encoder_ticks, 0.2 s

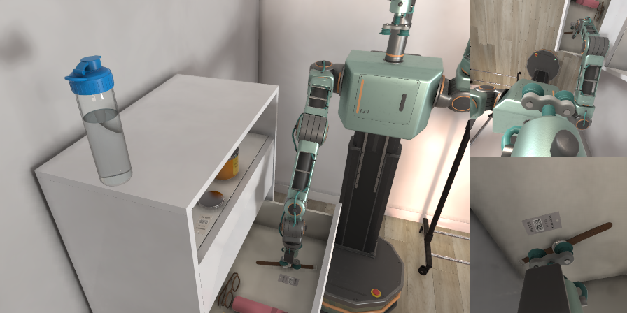R joints 86 -9 -7 66 -7 -19 8, 569 -194 738, 1 0 -100, 7 -100 0, 40. L joints 164 4 55 75 -61 -108 114, 318 -10 1527, 0 0 -100, 0 -100 0, 40. Torso joints 787. Camera 1447 13 1794, -76 -36 -54, -41 91 -3
3024,1946,1968,2794,1970,1827,2138,40,3913,2096,2679,2902,1355,820,3342,40,787

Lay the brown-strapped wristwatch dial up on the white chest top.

3044,1938,1972,2860,1973,1870,2139,40,3912,2095,2679,2900,1355,820,3341,40,787
